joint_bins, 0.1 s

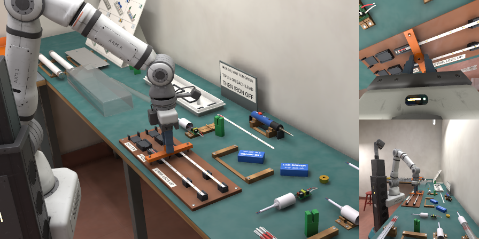R joints 95 10 120 0 50 164, 24 -412 50, 0 1 -100, -98 -19 0, 26. Torso joints 305. Base. Camera -1293 -430 761, 90 -1 -43, -5 -100 -8

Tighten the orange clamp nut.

128 128 128 128 128 128 1 128 128 128 128
